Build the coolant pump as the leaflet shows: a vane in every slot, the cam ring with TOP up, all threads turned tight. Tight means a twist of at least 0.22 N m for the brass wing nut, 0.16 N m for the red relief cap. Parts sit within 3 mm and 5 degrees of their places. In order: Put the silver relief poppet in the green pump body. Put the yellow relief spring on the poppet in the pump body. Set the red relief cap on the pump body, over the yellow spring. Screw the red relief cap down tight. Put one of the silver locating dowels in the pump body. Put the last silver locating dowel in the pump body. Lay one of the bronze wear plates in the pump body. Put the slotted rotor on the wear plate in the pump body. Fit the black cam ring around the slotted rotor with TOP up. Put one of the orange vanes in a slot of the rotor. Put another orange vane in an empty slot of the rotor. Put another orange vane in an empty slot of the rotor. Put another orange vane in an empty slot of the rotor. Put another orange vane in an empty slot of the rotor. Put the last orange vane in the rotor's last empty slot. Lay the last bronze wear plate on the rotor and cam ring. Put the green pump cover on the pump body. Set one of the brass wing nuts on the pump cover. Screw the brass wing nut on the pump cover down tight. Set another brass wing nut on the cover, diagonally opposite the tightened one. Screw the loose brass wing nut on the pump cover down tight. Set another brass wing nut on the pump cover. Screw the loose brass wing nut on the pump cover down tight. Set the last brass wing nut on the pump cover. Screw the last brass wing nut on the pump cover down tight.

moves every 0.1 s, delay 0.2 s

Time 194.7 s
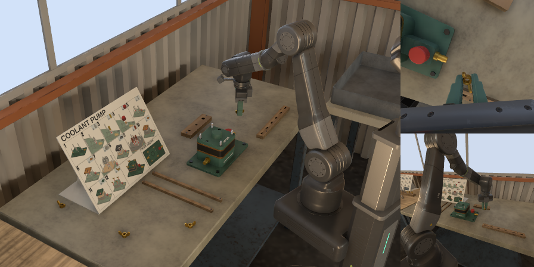C533 R542767692500600500504500600015e580656628

R463481461499499500500
R462486461499499500500
R463491462
R470496469
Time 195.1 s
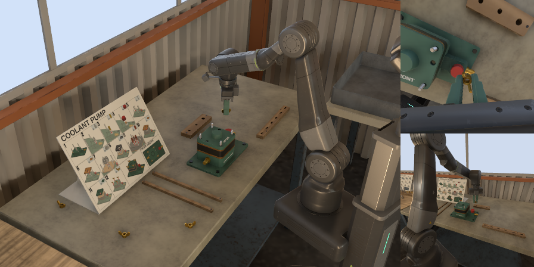C533 R527758676500600500502500600015e580652617

R479500477
R489501488
hold
hold
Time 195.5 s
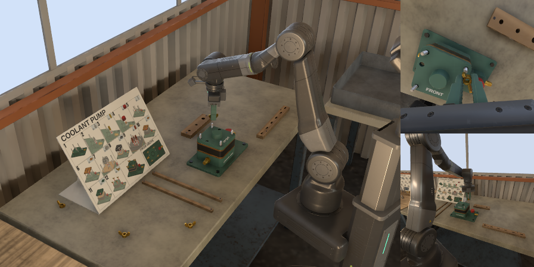C533 R515757664500600500502500600015e576652611

hold
R502507501
R502514501
R501515501
